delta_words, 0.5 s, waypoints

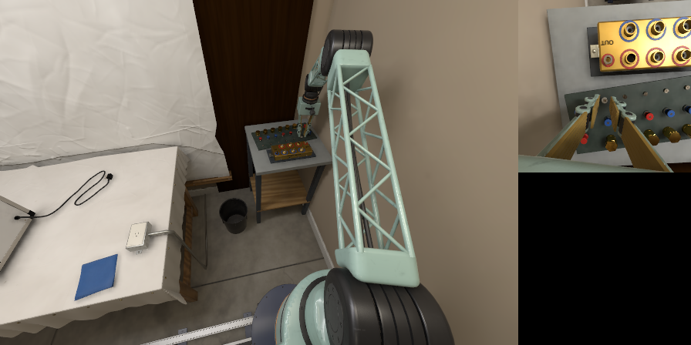R 295 805 1027, 0 100 0, -100 0 0, 27. Camera 859, 0 77 64, 100 0 0

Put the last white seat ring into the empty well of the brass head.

R down 16 ccw 1 close 15
